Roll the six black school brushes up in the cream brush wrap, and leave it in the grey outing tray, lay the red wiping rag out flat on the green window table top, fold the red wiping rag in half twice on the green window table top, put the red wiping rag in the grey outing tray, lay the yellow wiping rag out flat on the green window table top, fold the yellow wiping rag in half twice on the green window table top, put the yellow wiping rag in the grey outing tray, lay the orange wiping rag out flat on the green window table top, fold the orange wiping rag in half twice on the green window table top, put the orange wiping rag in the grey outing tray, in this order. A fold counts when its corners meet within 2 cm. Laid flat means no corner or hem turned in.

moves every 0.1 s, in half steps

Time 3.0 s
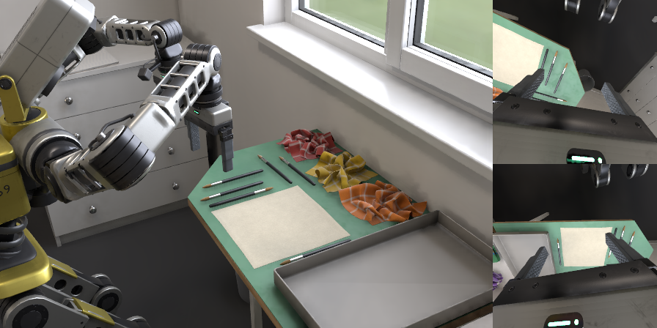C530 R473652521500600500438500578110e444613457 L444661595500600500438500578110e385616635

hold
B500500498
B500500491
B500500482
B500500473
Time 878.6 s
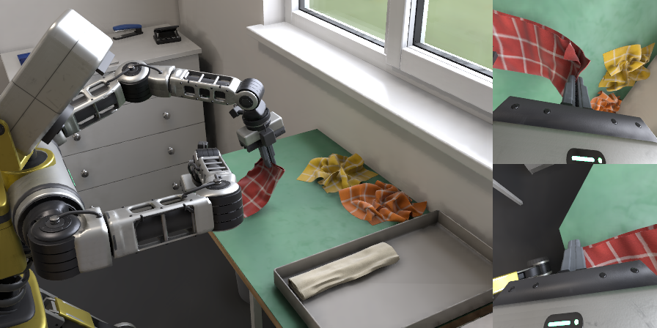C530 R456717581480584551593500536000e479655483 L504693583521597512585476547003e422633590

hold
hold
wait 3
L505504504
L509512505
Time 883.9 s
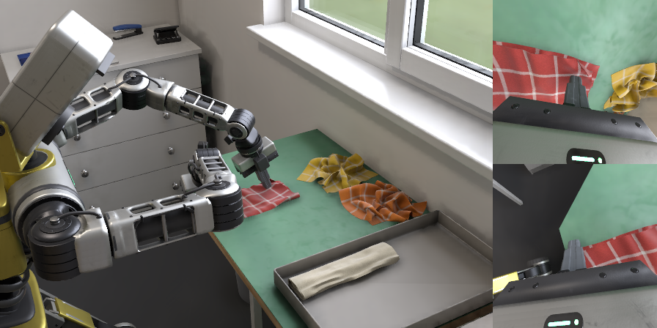C530 R456717581480584551593500536000e479656483 L501714591528595515583469546000e419642597

L501506509
L504500514
L505500516
L507502517
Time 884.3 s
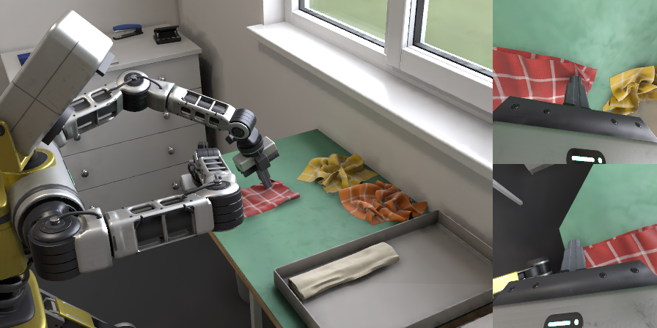C530 R456717581480583551593500536000e479656483 L502715594527595515583469546000e419643597

L507502517
L507502517
L506502519
L507504517
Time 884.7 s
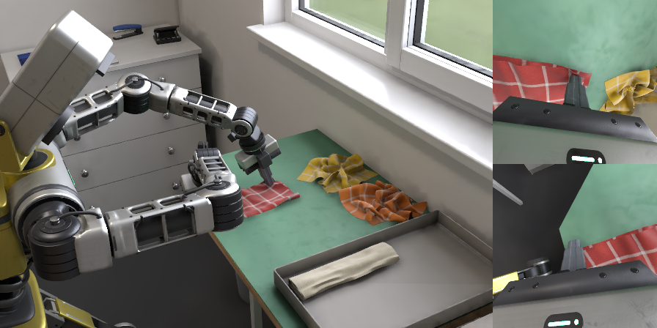C530 R456717581480583551593500536000e479656483 L503716597527595515583469546000e419644597

L507504515
L506504513
L505502510
L504504506
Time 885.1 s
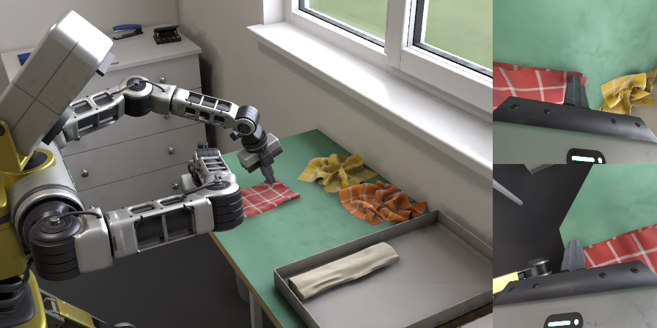C530 R456717581480583551593500536000e479656483 L504716600527595515583469546000e420646596

L503504503
L501504503
L503504503
L503504503
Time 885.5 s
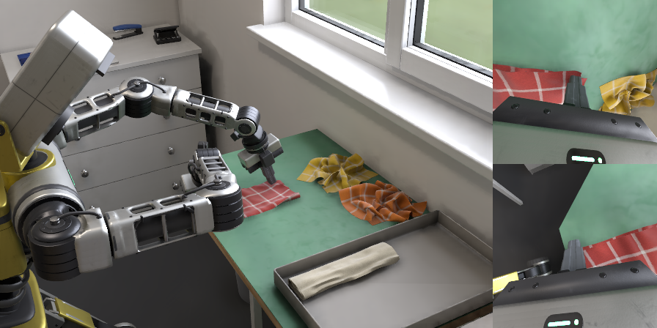C530 R456717581480583551593500536000e479656483 L505717601527595515583469546000e420647596

L506502502
L507502504
L507502504
L506500506
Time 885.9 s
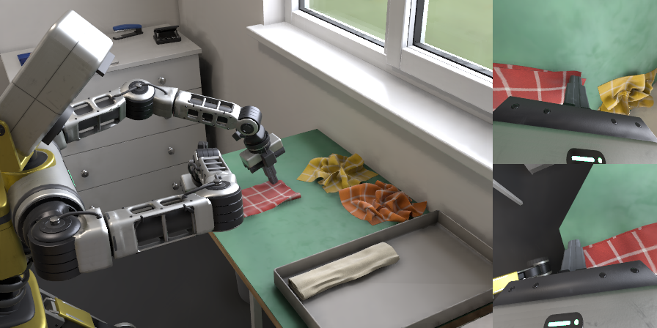C530 R456717581480583551593500536000e479656483 L506717601527595515583469546000e421648595

L508500507
L510502508
L509502505
L507500504
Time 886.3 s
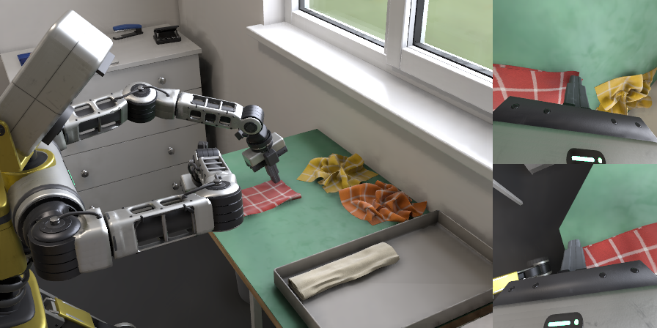C530 R456717581480583551593500536000e479656483 L508717603527595515583469546000e423649593

L505500504
L504502501
hold
hold
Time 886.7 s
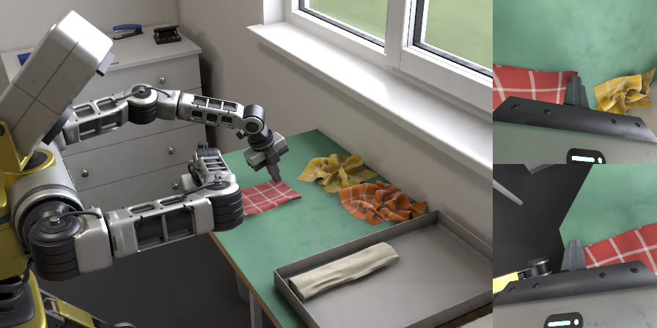C530 R456717581480583551593500536000e479656483 L508717603527595515583469546000e423650592

hold
L502500501
L504500501501500498500
L506502502
L507502504501500496500
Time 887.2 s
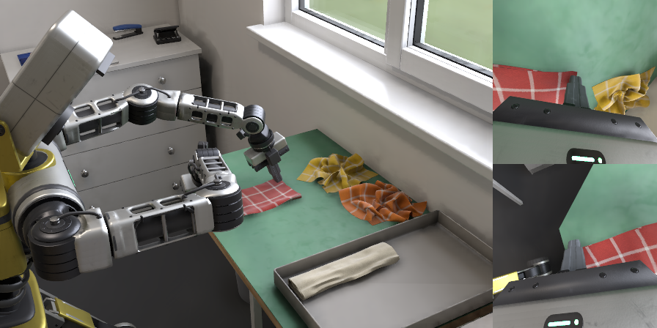C530 R456717581480583551593500536000e479656483 L509717603528595516583468546000e423650592

L507502504
L507502504
L506502502503500499500
L506502502
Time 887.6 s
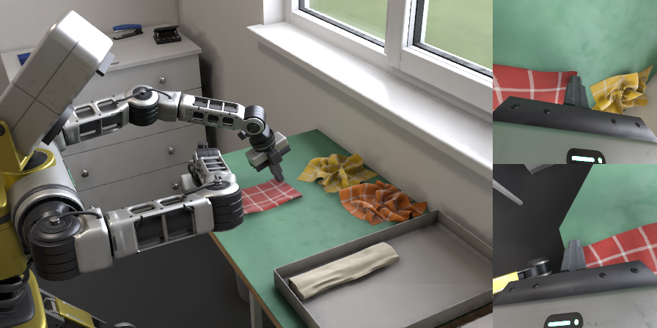C530 R456717581480583551593500536000e479656483 L510717604530594517582466546000e424650591

L503502503501500498500
hold
hold
hold
L499494502
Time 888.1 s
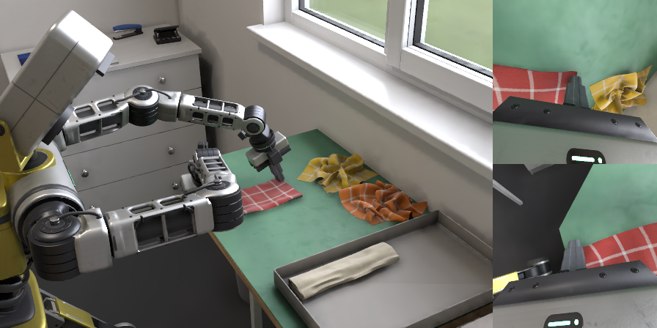C530 R456717581480583551593500536000e479656483 L511717604530594517582465546000e424650591

L501488503
L501482503
L500480500
L499480502
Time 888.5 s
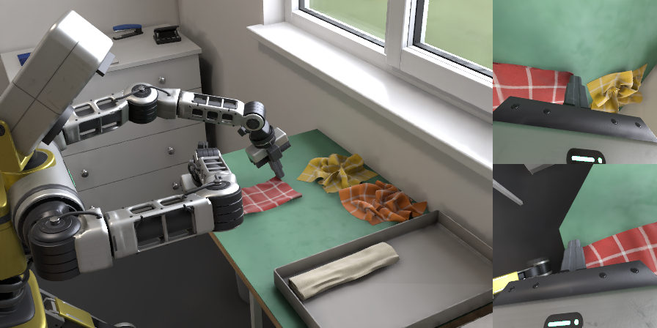C530 R456717581480583551593500536000e479656483 L511714604530594517582465546000e423649592

L499482502
R497502501 L499486502497498501500e499486497
R494500504 L497486503497494501510
R493498508 L494480504495490502508
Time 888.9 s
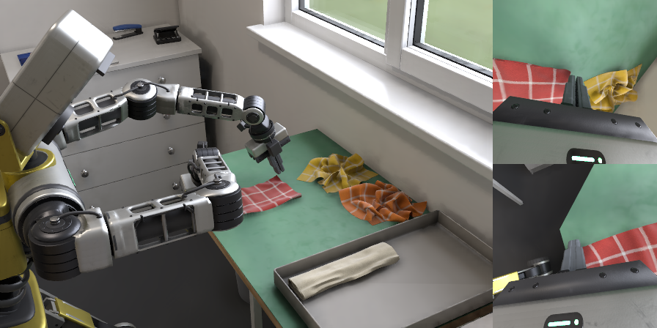C530 R455717581480584551593500536000e479655484 L510710605530594516581466548010e423646592

R493494508 L489472507492486504500
R494490504 L487466508492484506504
R495484502 L485464507492484506509
R495480502 L485462507492484504500
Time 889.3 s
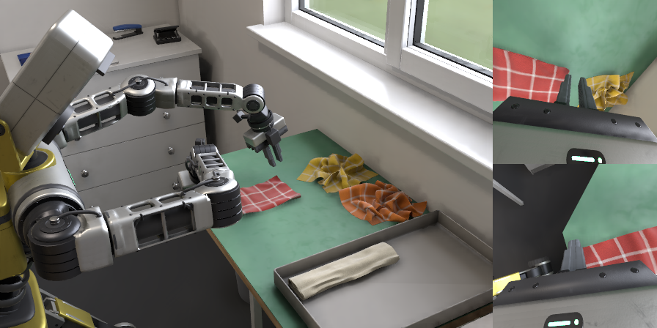C530 R454715582480584551593500536000e478654485 L508703606525596514577472558015e423643592

R494476504 L484462509492484504503
R495478502 L487464508492484506500
R497482501 L489468507494486506500
R499490502 L492482504497492503500
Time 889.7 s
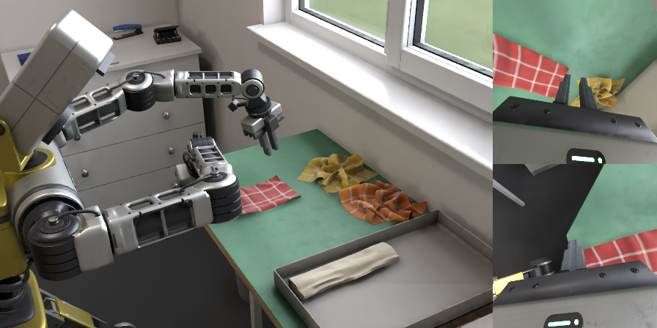C530 R453710583480584551593500536000e478652485 L505696608520597511570478568018e422640592

hold
hold
hold
R508482477504504501500 L498496499497496501503
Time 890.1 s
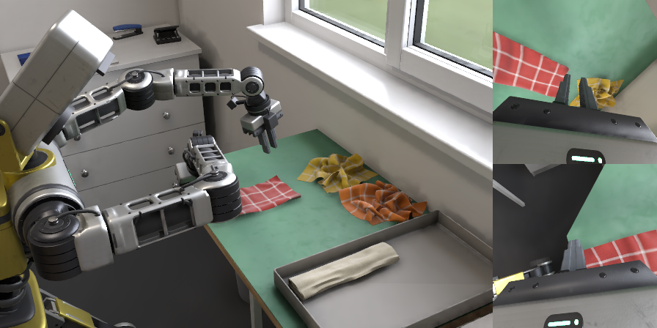C530 R453710583480584551593500536000e478652486 L504695608520597511569478569018e422640592

R514466458508506503500 L497492501497494501500
R513470462508506503500 L497492501497496501500
R508488477504504501500
R506496481504506501500
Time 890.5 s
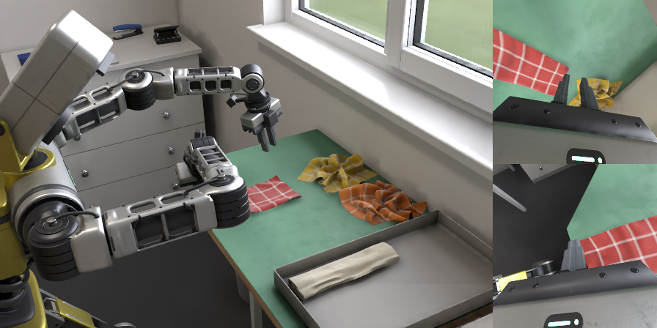C530 R455705576481581555595500532000e482649477 L504694609519598510567480571021e422639592

R512496472506506502500e512488464
R515494463508508503500 L501500498
R517492457509510503500
R517492449509512503500 L497502497500496500500
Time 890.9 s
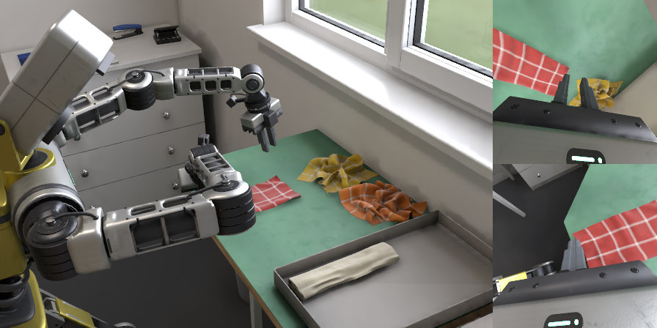C530 R458703569484578561596500526000e485647467 L504694609519598510568480571021e422639592

R519490443509512503500 L492502493498490499504
R521488439511510504500 L486502487496480501500
R524488436512510502500 L479504480493472502505
R525490432510510501500 L474506472493468502500e481482519
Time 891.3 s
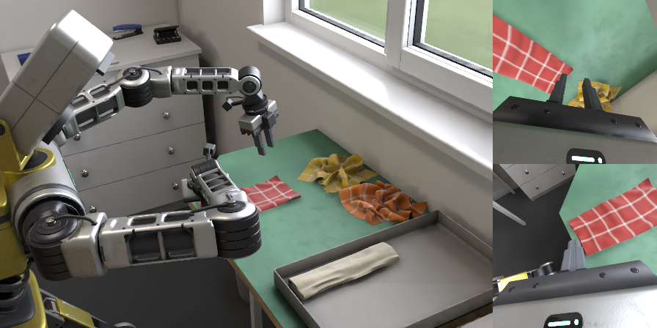C530 R463701556488572569598500518000e488647450 L501695606517598509557482580030e420638594

R526490431510510501500 L468508470493466502506e478478520
R526488431510510501500 L465508465491466501500
R526488431510512501500 L462510462491466501507
R524488434510512501500 L461510459493466502500
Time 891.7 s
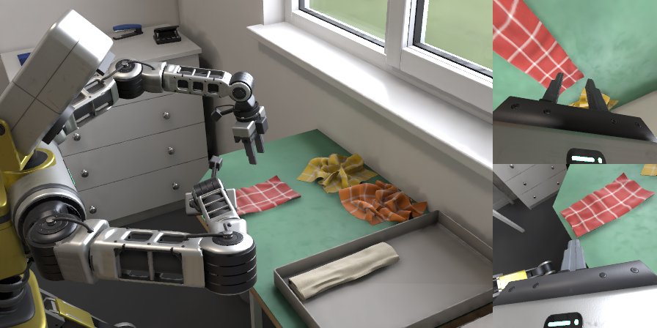C530 R469698541493566575599500510000e485648431 L494696598514599508536488593043e415634599

R524488434510510501500e471500418 L459510459492466504506
R523488438510510501500 L460510461492466504500
R522490442510510501500 L460510461492464504506
R518492447510510501500 L464510462492464504500e487488506
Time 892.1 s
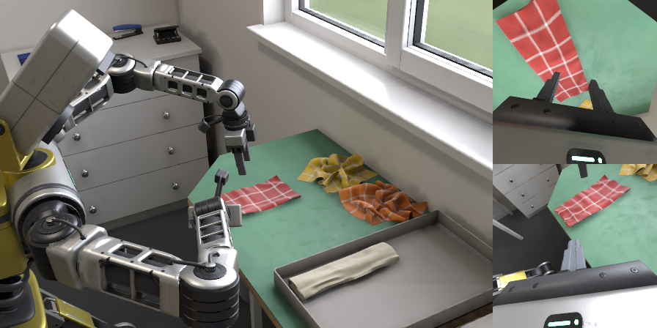C530 R473696528498560580600500502000e479649413 L486699590510599506511493599055e411632602

R518492453511510499500 L467506466493466502504e488484504
R515494461511510499500 L472506471495468502500
R513494468508508501500 L476506477495470502500
R508496477504506499500 L484504484497476503500
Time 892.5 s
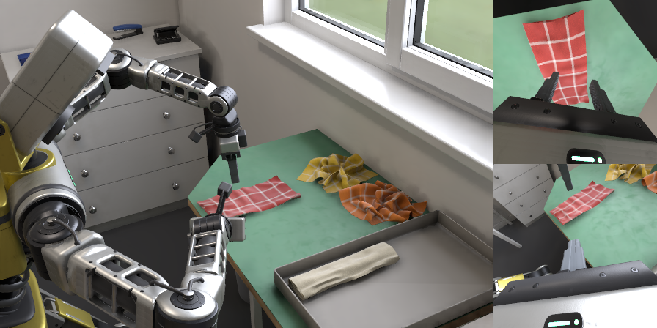C530 R477694519504554584600500495000e471651402 L480700583508600504487497599059e408629603

R505498487503504499500 L489502490497486503500
R502500494 L494502494497494501500
hold
hold
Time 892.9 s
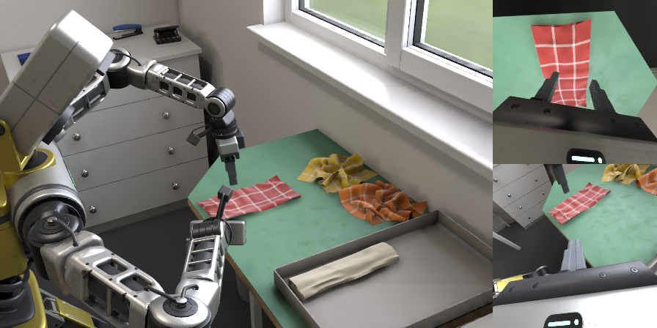C530 R477694517506553585600500493000e470651400 L478700582507600503481498598059e408629603

hold
L497506497499496502500
L494514492499492502503
L489522483499488502500
L484530478497484503503
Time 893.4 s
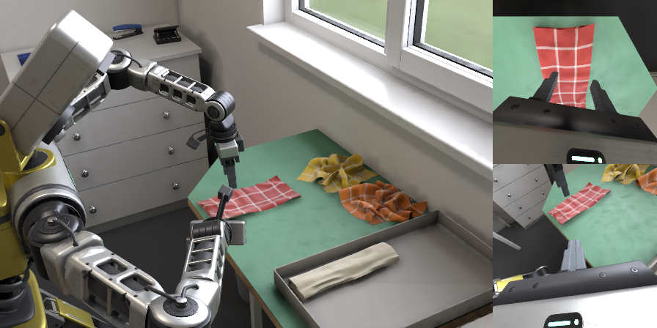C530 R478694517506553585600500493000e470651400 L477703580505600503475498597062e409630603

L481536475497482503500
L479538474497484503500e508506496
L481536475497484503500
L482532477497484503500
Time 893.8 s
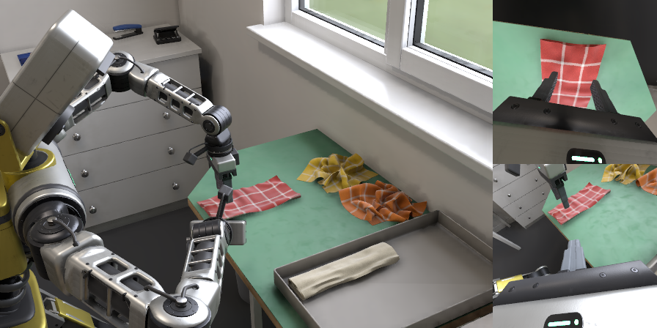C530 R478694517506553585600500493000e470651400 L473710575503600501463500593063e410631603

L486526480497486503503
L491518489499488504500
L496512494
L499510497
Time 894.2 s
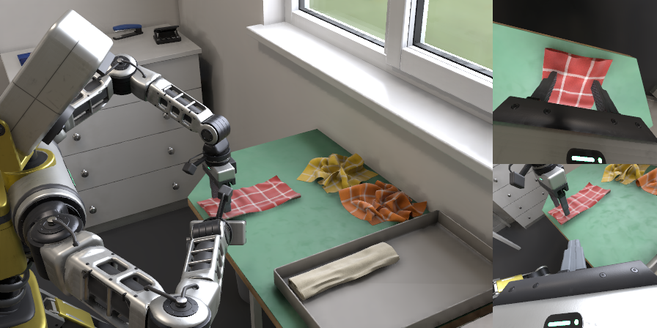C530 R478694517506553585600500493000e470651400 L471715572500600500456500590066e411633602

L500512500
L500514500
L500514500
L500510500
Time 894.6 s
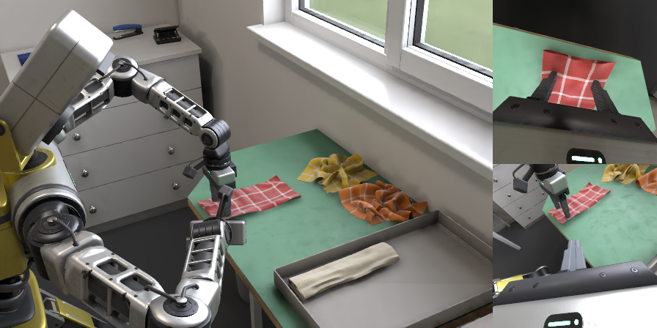C530 R477694517506553585600500493000e470651400 L471718572500600500456500590066e411635602

L500506500500500500497
L500504500500500500509
L496504499
L492504497
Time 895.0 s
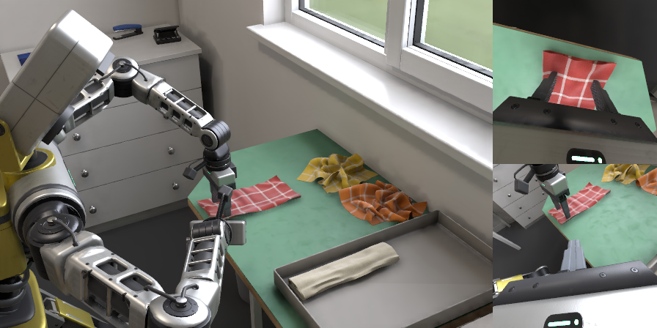C530 R477694517506553585600500493000e470651400 L471718571500600501456500590065e412635602

L489504496
L485504495
L484504492
L484504492
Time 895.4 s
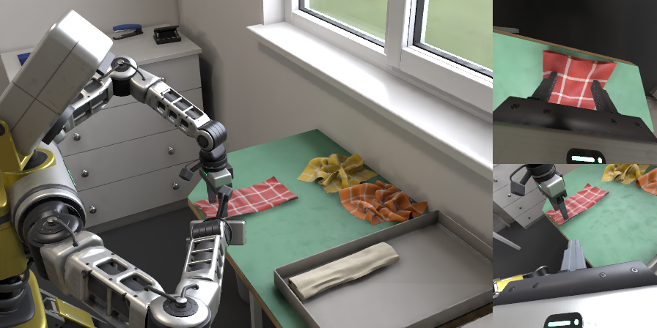C530 R477694517506553585600500493000e470651400 L468718570501600501456500590065e410634603

L484504492
L482504492
L484504492e495494502
L486504493e495494502
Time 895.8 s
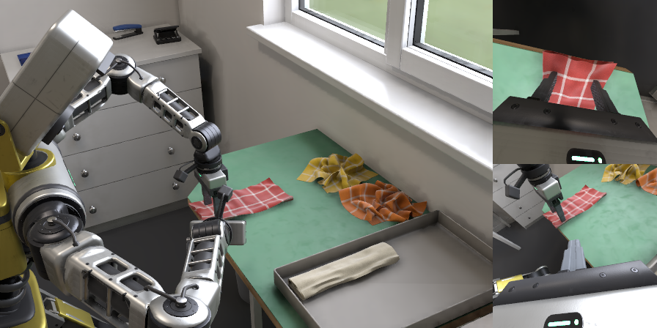C530 R477694517506553585600500493000e470651400 L465718569501600501456500590065e409633604

L487504494e495496502
L487504495e497498501
hold
hold
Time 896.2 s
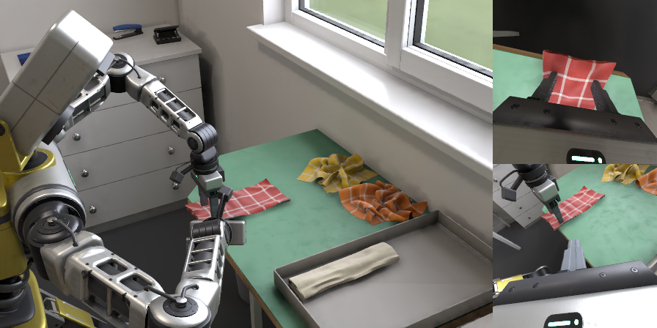C530 R477694517506553585600500493000e470651400 L463718568501600501456500590065e409632604

R500500500
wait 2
L492504497
L489502496
L491492497
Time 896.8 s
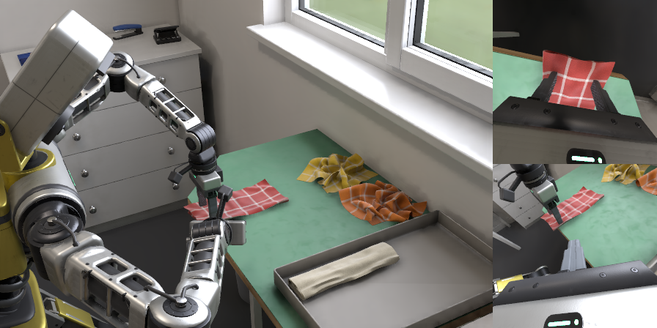C530 R477694517506553585600500493000e470651400 L462718567500600501456500590065e408632604

L496480499
L500470500
L500472500
L499482497501498498500
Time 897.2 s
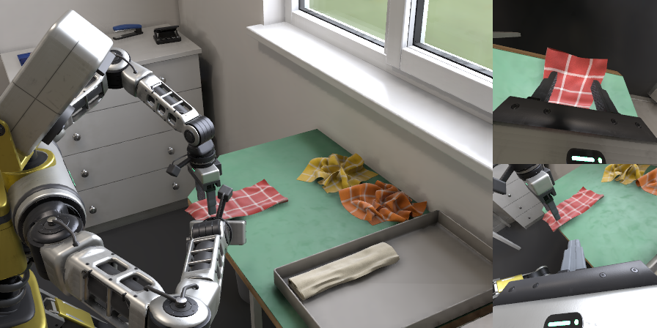C530 R477694517506553585600500493000e470651400 L462712567501600500456500590065e407630605

L499492496501496498500
L500498494501494496500
L499498491503490492500
L496498488504486489500
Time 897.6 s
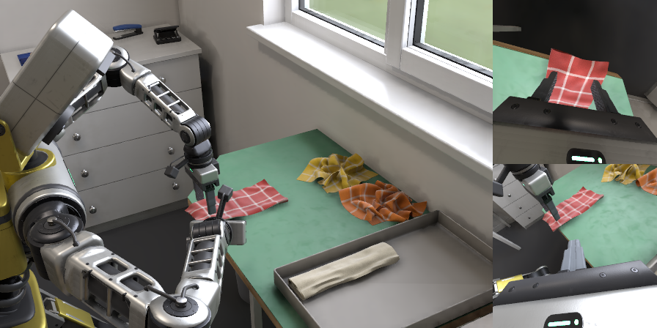C530 R478694517506553585600500493000e470651400 L461712566505600502450500587065e406628605

L496496486505484487497
L495496484506480483500e499476491
L496496482506478481500e500474487
L494496479505476479500e502478488
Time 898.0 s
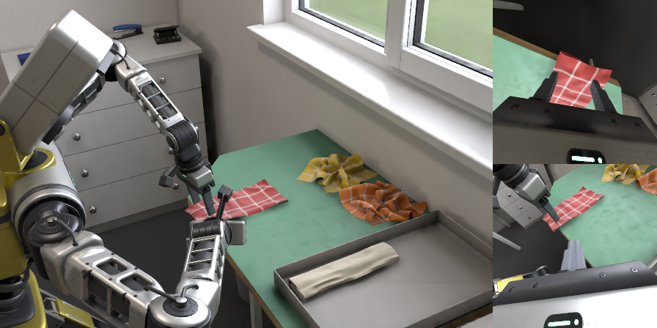C530 R477694517506553585600500493000e470651400 L460711562517598508438504579062e406624603

L494496479503474478500e502482488
L493496478503474478500
L492498480503476478496
L494498481501476477500
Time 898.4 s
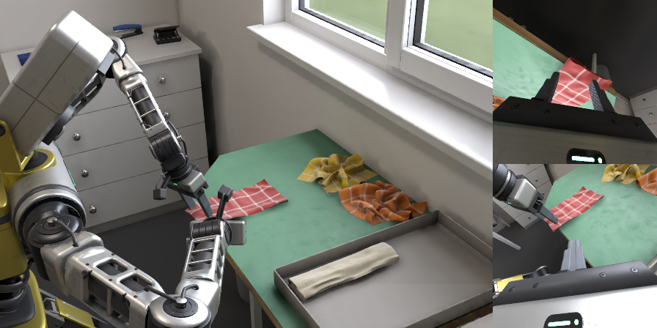C530 R477694517506553585600500493000e470651400 L459710558531594515426513566058e407621600

L493498483500476477500
L491498482500476477500
L491500484500476477497e517516493
L493500485498476474500e518534502
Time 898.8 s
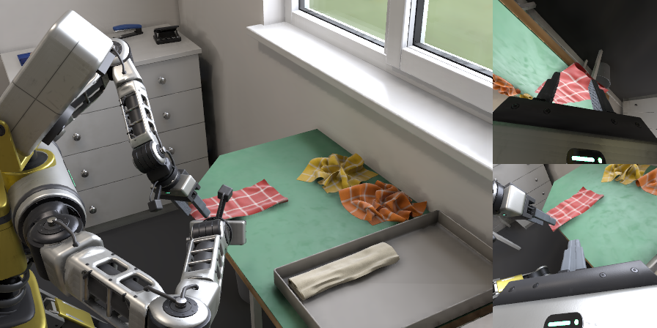C530 R477694517506553585600500493000e470651400 L457710554543588521419527553055e410622598

L492502487498478474500e518548508
L491502490496478473500e516554510
L492504493496478473497e516558510
L491504495494480473500e511568510
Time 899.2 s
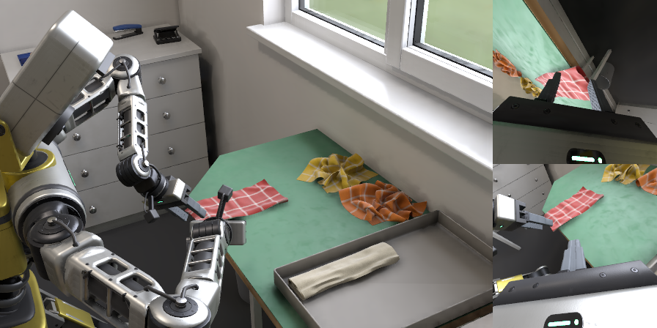C530 R477694517506553585600500493000e470651400 L455710552556578527419544539052e413633600

L491506497494480473500e507586517
L492506499494482473500e495614521
L492508504493482472496e478628520
L491510508493482472500e470622515
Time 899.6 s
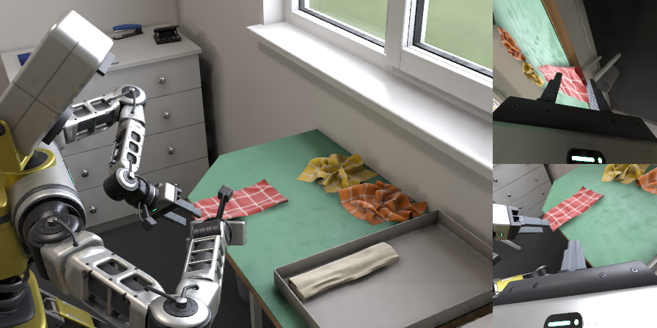C530 R478694517506553585600500493000e470651400 L454712552566568532425562525048e412655604

L491508508493482472500e468604508
L491510508493484472500e463594504
L492510510491486470500e454584503
L494510513491486470500e448578503
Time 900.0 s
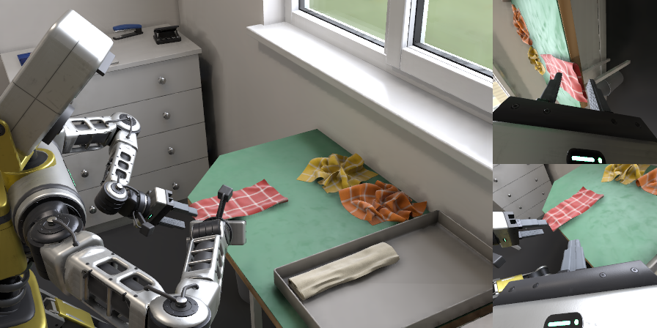C530 R477694517506553585600500493000e470651400 L452714554575555536438577513048e404675605

L493510514491486471496e441574501
L493510514489488471500e430570500
L493512514489488469500e423568497
L495510513489490469500e417566491
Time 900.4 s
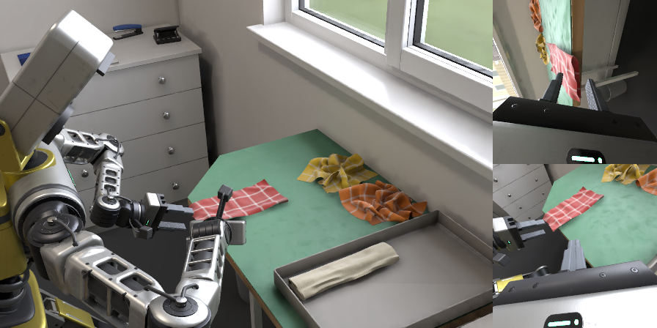C530 R477694517506553585600500493000e470651400 L450716557582541540455589501044e389691605

L495508513489492471500e408562485
L495508513490492473500e405556480
L496506511491494476497e408550473
L497506509494496481497e417540472
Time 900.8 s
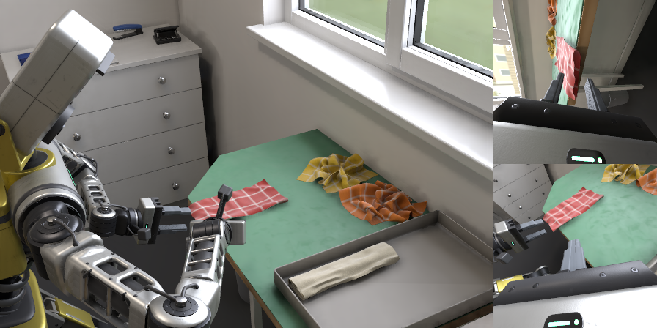C530 R477694517506553585600500493000e470651400 L449718560586528542472596492041e370703601

L497506508494498485500e431532472
L497504508497498490500e450520479
L496502505e469512485
L499500502499500497500e484504492
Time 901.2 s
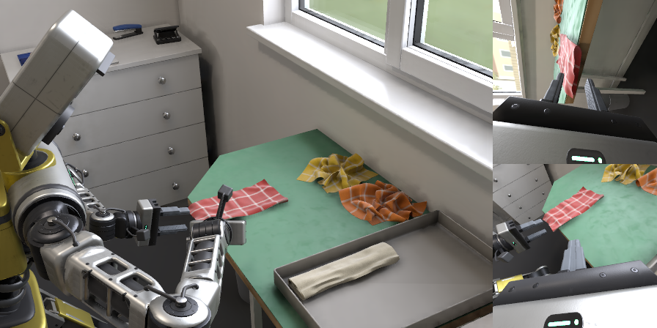C530 R477694517506553585600500493000e470651400 L449718561587524543478597490041e359708596

L500500500e494502498
hold
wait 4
L501500498
hold
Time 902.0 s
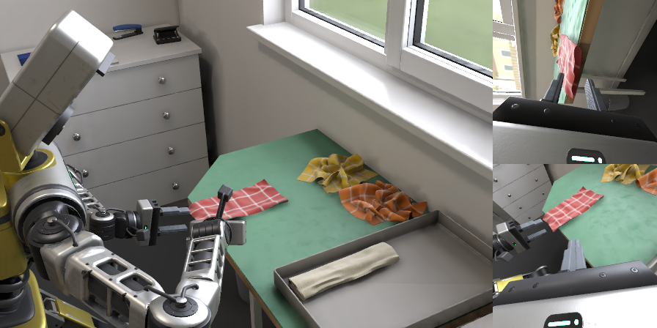C530 R477694517506553585600500493000e470651400 L449718561587524543478597489041e358708596

hold
hold
L503502503500500500503
L505504504
L506504506
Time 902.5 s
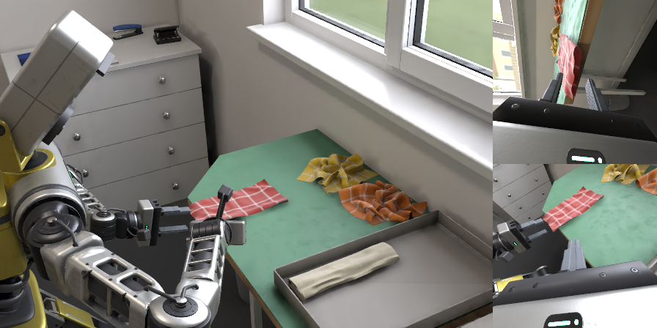C530 R477694517506553585600500493000e470651400 L449719561587524543478597489044e358708596

L508504507e495502496
L510502508e492504493
L511502506e492506491
L513500506e496506492
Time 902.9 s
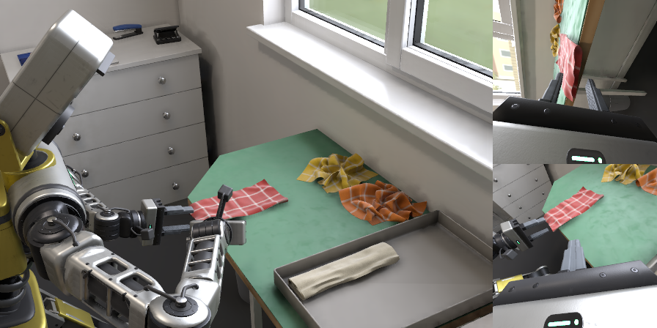C530 R477694517506553585600500493000e470651400 L451719563587524543478597489044e357708595

L514500507e498506493
L516500508e501506492
L516500508e499506491
L514500507e497506490
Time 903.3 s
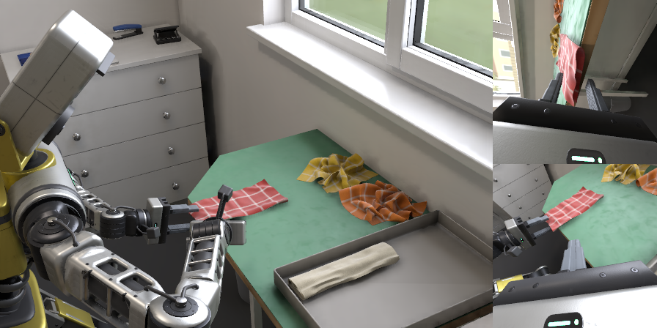C530 R477694517506553585600500493000e470651400 L455719564587524543478597489044e357710593

L511500506e496506492
hold
L502500501
hold
hold
